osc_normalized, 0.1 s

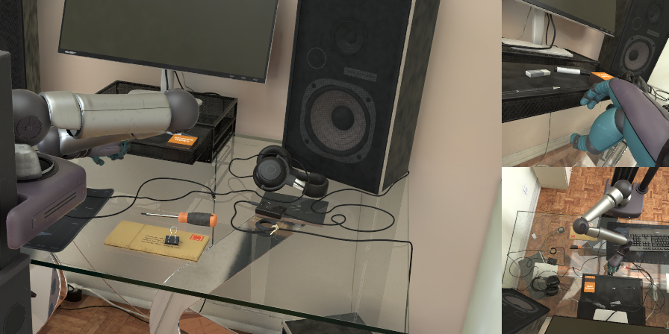R 544 69 66, 64 7 -77, 63 -61 48, 51, tips 15 13 124, 23 78 125, 6 80 125, -10 40 66, -22 39 59. Camera -993 -785 796, 88 26 -39, 32 -94 9

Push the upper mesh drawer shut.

[0.069, 0.010, 0.005, 0.000, 0.000, 0.000, -0.08, 0.000, 0.000, 0.000, 0.004, 0.006, 0.000, 0.000, 0.000, 0.000, 0.000, 0.000, 0.000, 0.000, 0.000, 0.000]
